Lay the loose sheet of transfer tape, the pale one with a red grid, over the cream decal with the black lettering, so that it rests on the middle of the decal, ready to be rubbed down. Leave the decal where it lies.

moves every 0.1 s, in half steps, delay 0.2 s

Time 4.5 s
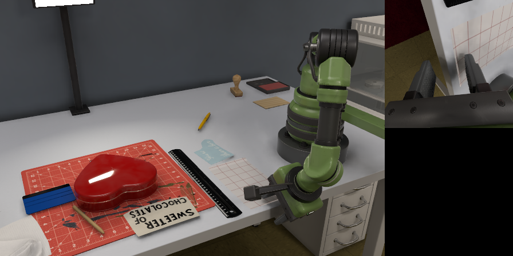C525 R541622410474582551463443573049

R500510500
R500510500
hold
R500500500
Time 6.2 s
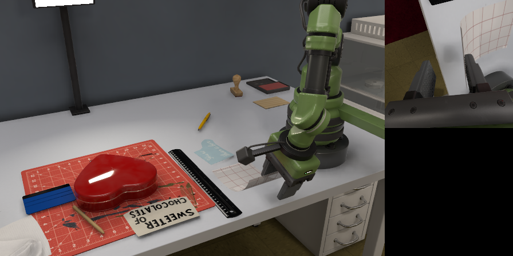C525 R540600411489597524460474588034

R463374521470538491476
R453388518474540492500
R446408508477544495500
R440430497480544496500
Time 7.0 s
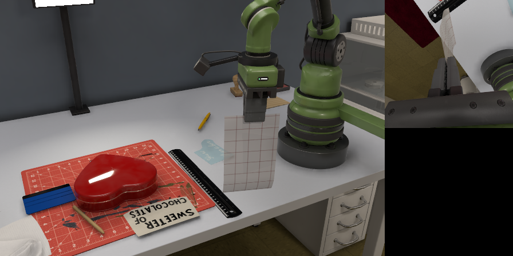C525 R525571413500600498499502600002

hold
hold
hold
hold
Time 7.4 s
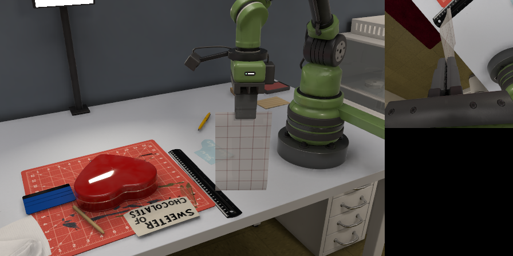C525 R523571412500600496504504600002

R484498497492510503500
R468498494484520503500
R446496491478532503500
R434494486474536504500
R425492485475538506500
R422494482475538508500
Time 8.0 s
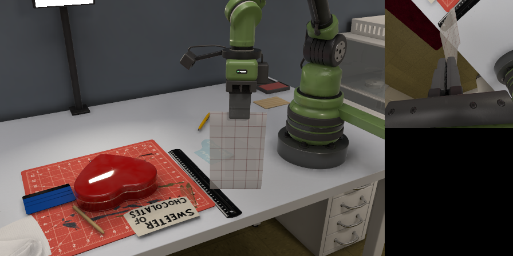C525 R517570411498599488515512598002

R422494482476540510500
R422496480476540510500
R423496477477540512500
R423498477477538512500
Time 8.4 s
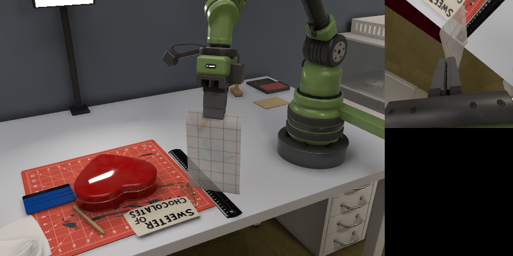C525 R504569408490596475535527590002

R424500475477538514500
R424500475478538516500
R425502472480540517500
R425502472480540517500
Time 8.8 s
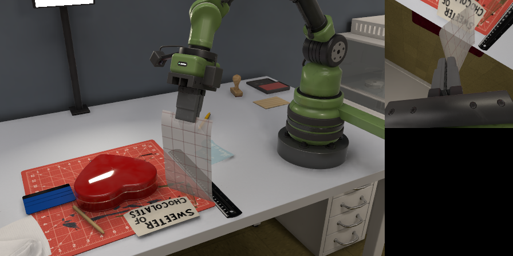C525 R490569404475591466553542573002

R425506470481540519500
R426508468482538521500
R428510467484538520500
R430512466484538522500
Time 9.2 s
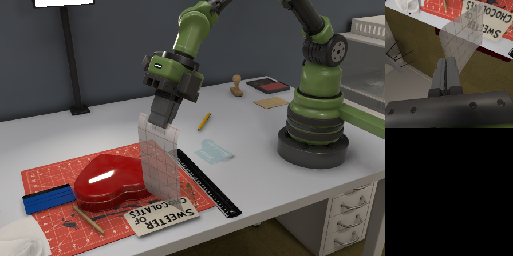C525 R477570399458584464563555555002

R437516470486536522500
R449518475487532519500
R469520483492520515500
R489524491
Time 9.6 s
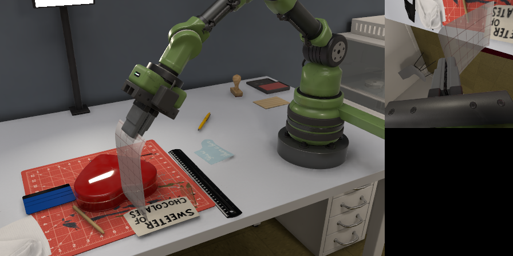C525 R467572395442575469566566536002

R519526506502502499500
R547530520504502488500
R571534535509500478500
R585542541514500472500
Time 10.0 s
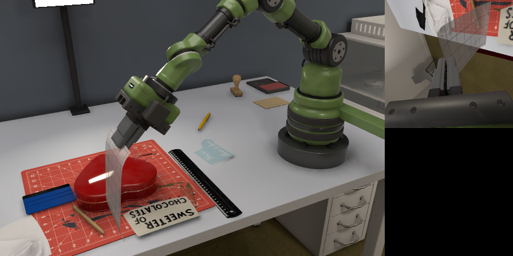C525 R466576394439573470565568533002

R589550544515500470500
R585558541515500470500
R576568538513500470500
R568574532513500470500
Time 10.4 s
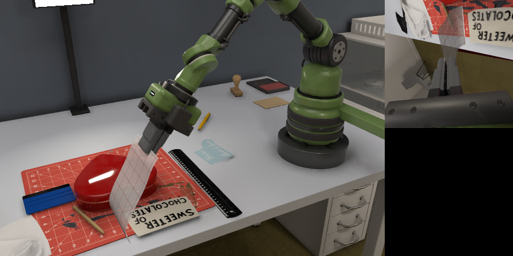C525 R481584402452584477576554537002

R558580527515500470500
R547582522515500470500
R538582519515500470500
R530580513513500475500
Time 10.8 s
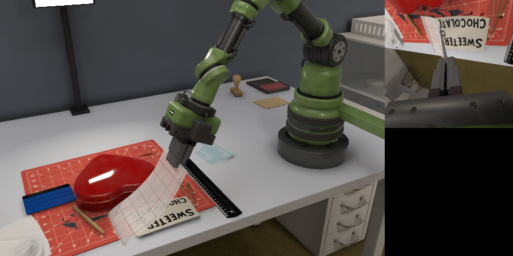C525 R491597406467593484583537541002

R520572510510502480500
R515562508508500485500
R510544505505500490500
R506530504504500492500
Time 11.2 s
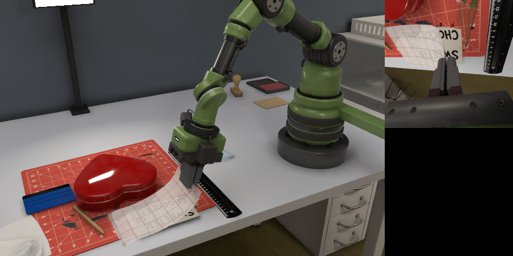C525 R495608408478597490587524543002

R503516501
hold
hold
hold
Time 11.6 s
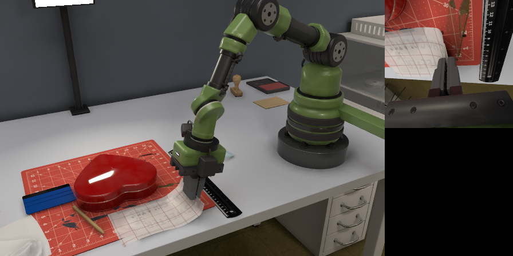C525 R496613409482598492588520543002

R500500500
R500502500500500500510
R503506501501500497507
R505510503501500496512
R510512505503500491500
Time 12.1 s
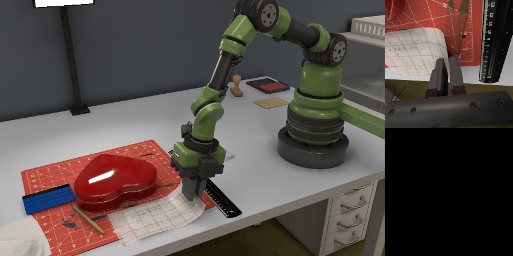C525 R496614409483598492588519543007

R515512508503500491517
R525510511506500487500
R532504515506500485510
R537490517508500485500
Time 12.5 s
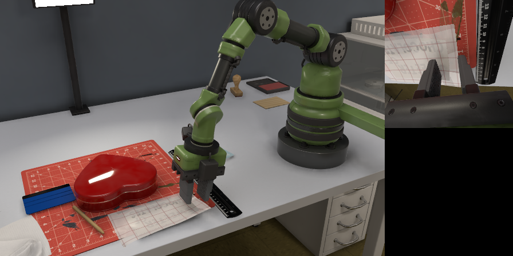C525 R499616410489599494589513544039

R538472519508500485510
R535446516508500485500
R530426515506500487500
R525414511
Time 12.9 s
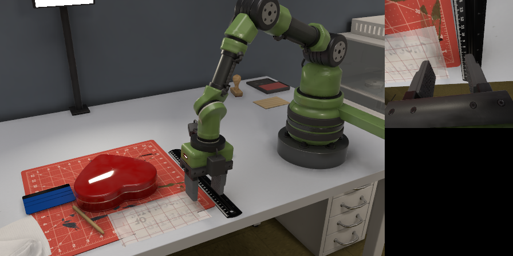C525 R505612413496600498590504544050

R520414510503500495500
R515426508
R511444507
R506466504
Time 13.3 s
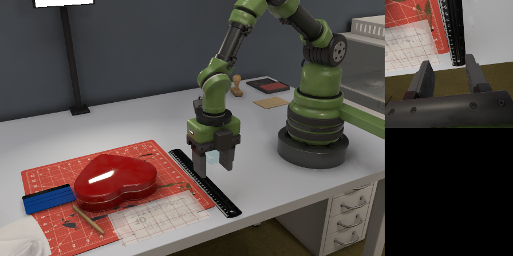C525 R508598415500600500590500544050

hold
hold
hold
hold
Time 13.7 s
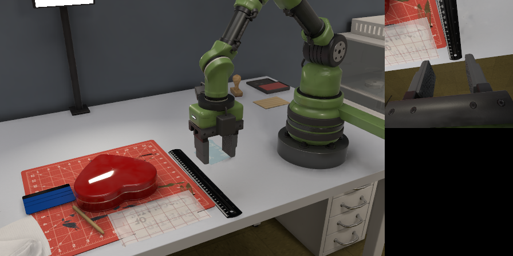C525 R509594415500600500590500544050

hold
hold
hold
hold
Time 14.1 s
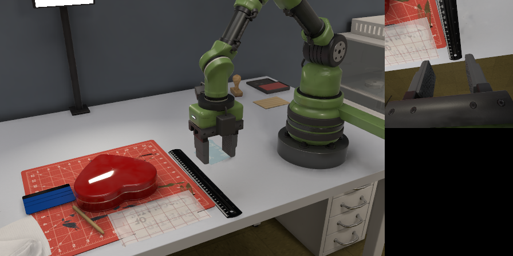C525 R509594415500600500590500544050

hold
hold
hold
hold
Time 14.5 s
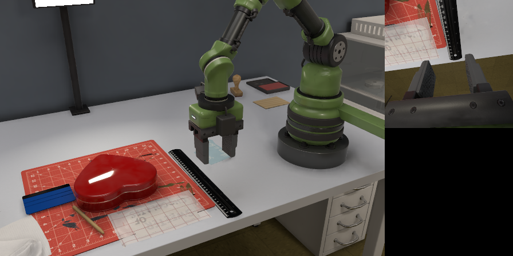C525 R509594415500600500590500544050

done
